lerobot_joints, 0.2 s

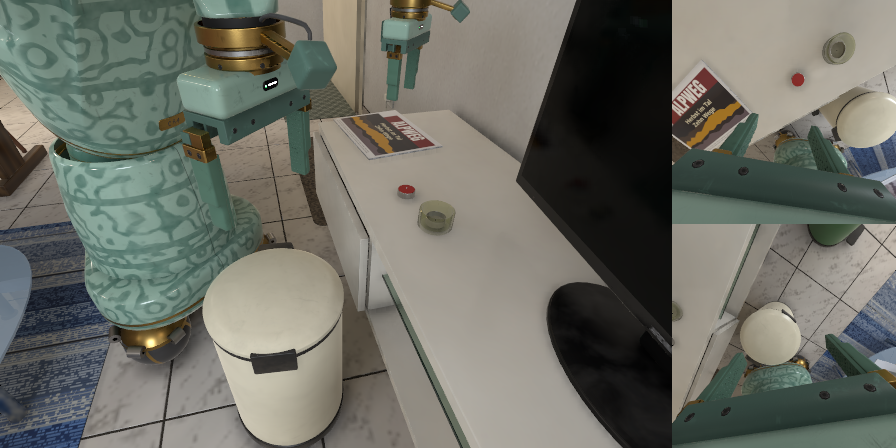R joints 130 42 -105 117 -116 95 -134, 554 -166 658, 0 0 -100, 0 -100 0, 110. L joints 92 64 -66 127 120 -118 100, 513 276 635, -1 0 -100, 0 -100 0, 70. Torso joints 14. Camera 788 -399 855, -43 67 -61, 85 53 -1
{"right_j1.pos": 129.9, "right_j2.pos": 42.2, "right_j3.pos": -105.2, "right_j4.pos": 117.3, "right_j5.pos": -116.0, "right_j6.pos": 94.5, "right_j7.pos": -134.4, "right_grip.pos": 100, "left_j1.pos": 91.7, "left_j2.pos": 64.0, "left_j3.pos": -65.8, "left_j4.pos": 127.2, "left_j5.pos": 119.6, "left_j6.pos": -118.3, "left_j7.pos": 100.0, "left_grip.pos": 63, "t1.pos": 14.1}

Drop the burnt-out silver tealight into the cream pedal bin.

{"right_j1.pos": 134.5, "right_j2.pos": 50.5, "right_j3.pos": -105.4, "right_j4.pos": 125.2, "right_j5.pos": -114.7, "right_j6.pos": 97.8, "right_j7.pos": -136.7, "right_grip.pos": 100, "left_j1.pos": 90.5, "left_j2.pos": 55.6, "left_j3.pos": -67.1, "left_j4.pos": 119.5, "left_j5.pos": 114.4, "left_j6.pos": -117.7, "left_j7.pos": 99.4, "left_grip.pos": 39, "t1.pos": 14.1}
